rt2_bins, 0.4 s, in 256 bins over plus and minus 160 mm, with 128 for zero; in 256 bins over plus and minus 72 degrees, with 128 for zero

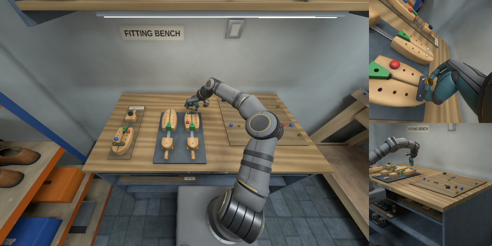R 586 118 82, 0 -1 -100, 38 92 -1, 6, tips 15 25 91, 15 50 92, 6 38 52. Base. Head 0 49. Camera 18 159 623, 65 0 -76, 0 -100 0

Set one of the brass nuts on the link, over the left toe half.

0 129 136 123 129 127 132 255 128 128 128 128 128 128 128 128 128 128 128 128 128 128
